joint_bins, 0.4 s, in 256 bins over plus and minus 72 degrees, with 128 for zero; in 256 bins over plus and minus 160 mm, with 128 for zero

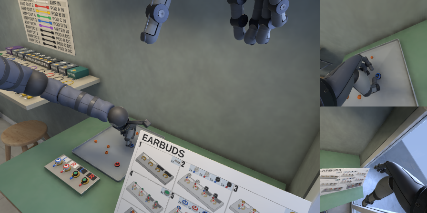R joints 120 34 -75 104 87 -103 69, 480 -100 582, 0 0 -100, 100 0 0, 96, tips 15 -12 123, 21 106 124, 4 106 125, -13 107 122, -28 104 102. L joints 33 50 -58 88 18 -79 102, 524 402 25, 0 0 -100, -50 -87 0, 12, tips 17 -28 107, 18 -66 108, 6 -43 75, -10 -40 66, -22 -39 60. Torso joints 780. Base. Camera 350 -301 618, 34 80 -49, 93 -37 6

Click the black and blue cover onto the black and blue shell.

128 128 128 128 128 128 128 255 128 128 128 128 128 128 128 128 128 128 128 128 128 128 128 127 126 127 124 126 131 129 32 128 128 128 128 128 128 128 128 128 128 128 128 128 128 128 128 128 128 128
